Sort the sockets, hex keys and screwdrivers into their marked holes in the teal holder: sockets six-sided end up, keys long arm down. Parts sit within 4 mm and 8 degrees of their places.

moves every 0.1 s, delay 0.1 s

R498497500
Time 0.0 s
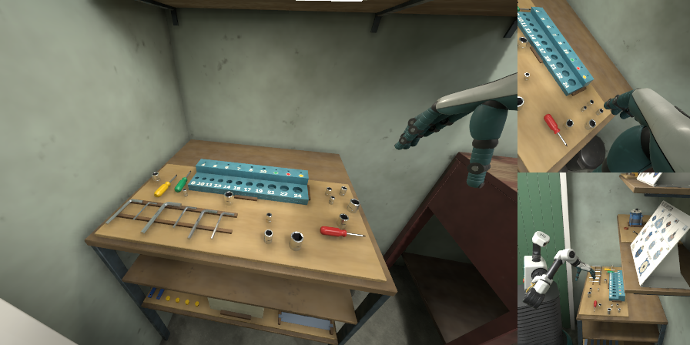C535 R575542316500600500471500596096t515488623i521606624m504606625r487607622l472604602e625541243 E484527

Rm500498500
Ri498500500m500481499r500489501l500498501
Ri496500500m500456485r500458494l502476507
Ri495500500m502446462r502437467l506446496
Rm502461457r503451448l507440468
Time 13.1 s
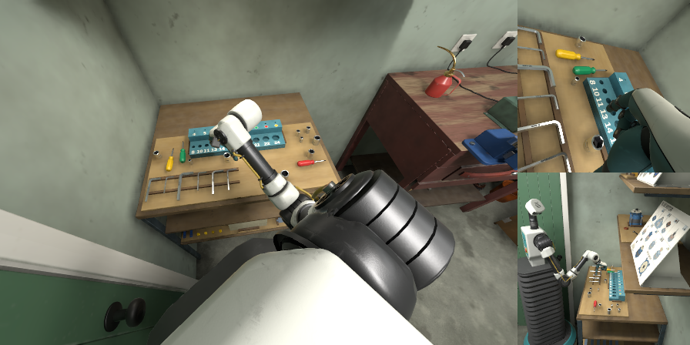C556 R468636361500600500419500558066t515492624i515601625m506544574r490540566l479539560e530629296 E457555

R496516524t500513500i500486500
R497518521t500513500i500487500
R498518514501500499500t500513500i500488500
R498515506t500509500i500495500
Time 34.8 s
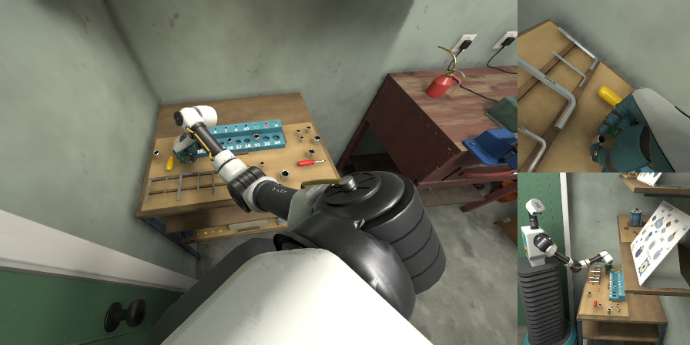C556 R429658366500600500401500484005t515533624i516562625m507543574r490540566l479539560e495613307 E457555

Rt499504500i500496500
Rt499500500i500499500
Rt500504499i500497499l500500499
Rt501507497i501493497m500500497r500500497l501500497
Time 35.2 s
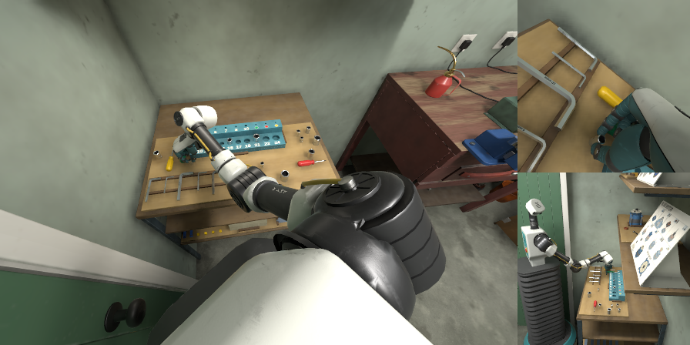C556 R428658366500600500401500484003t515534625i516560626m507544574r490540566l479539560e495613307 E457555

R500497499
R500489499t501508498i501493498m500500497r500500497l501501497
R500481501502502500500m500500497r500500497l501500497
R500480505505506500500m500500497l500500498
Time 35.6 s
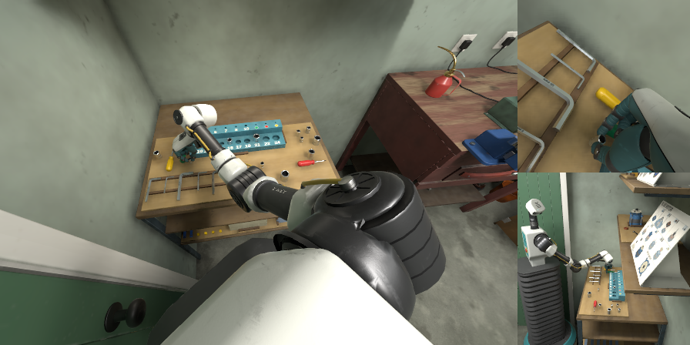C556 R429655366500600501401500484001t515535624i516559625m507544571r490540562l479539556e495613307 E457555

R500483508508510499500m500500497r500500497l500500498
R499485512510513499500
R499487514512514498500m500500497r500501498l500501498
R499489514513514498500
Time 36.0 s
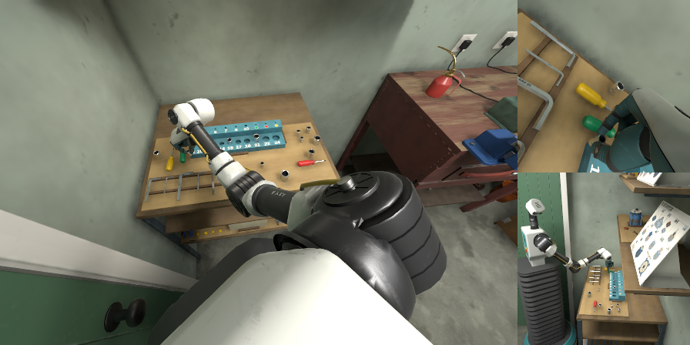C556 R428649372503599515400503502001t515536624i516559625m507544567r490540559l479540553e494615303 E457555

R499491515513515499500
R499494515513515499500m500501498r500501499l500501499
R499496515513515498500
R499499513511513498500
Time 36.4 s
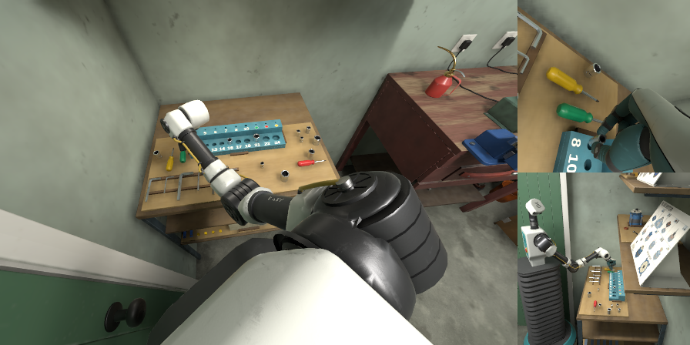C556 R428646380510594531403502525002t515536624i516559625m507545564r490541558l478541552e490616298 E457555

R499504510509511499500t502507498r499501499
R499508506506507500500
R500511501503503500500
R501507499
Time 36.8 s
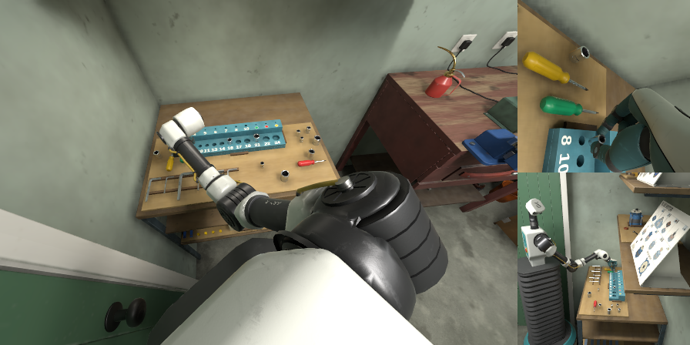C556 R428649384514592538406500535002t516535624i516559625m507545564r490542557l478541552e489616296 E457555

hold
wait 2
R499499497t500503499i501496499m500500501r500501501l501500501
R498501496m500499502r500500502
R498502495m500499503l501499502
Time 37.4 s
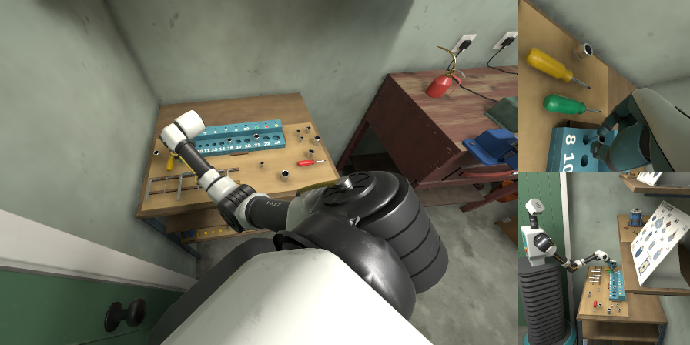C556 R428651384514591538406500535002t516535624i516559625m507545564r490542557l478541552e490617295 E457555

R498502495i500496499r500499502
R498500495
R499499495499500500500
R500498499493500503500
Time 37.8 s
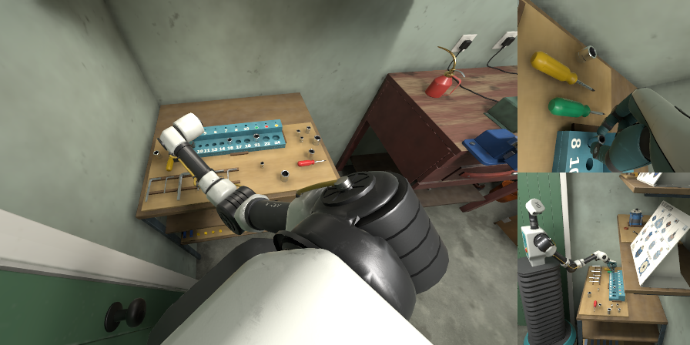C556 R427652382514591538406500535002t516535624i516559625m507544567r490541560l479540554e489617294 E457555

R502498503487500505500
R503497506483500507500
R503498506482500507500
R503499506482500507500
